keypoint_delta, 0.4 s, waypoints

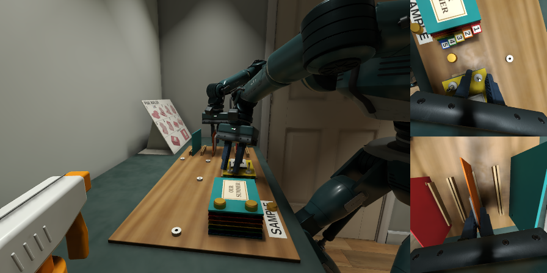R 44 184 798, 0 100 0, -99 0 14, 8. L 70 197 509, -23 93 -30, -79 0 61, 28. Base. Camera 887, 0 21 98, 100 0 0

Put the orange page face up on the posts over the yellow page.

R501496500492499501508499498 L526444484445483573504523529 B500500500
